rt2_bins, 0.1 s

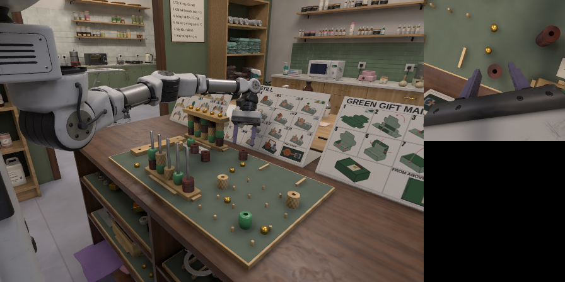R 834 0 88, -43 -25 -87, -51 86 0, 56. Base. Camera 137 -560 431, 64 68 -36, 73 -69 1

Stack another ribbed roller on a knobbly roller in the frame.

0 128 127 124 128 128 128 125 128 128 128
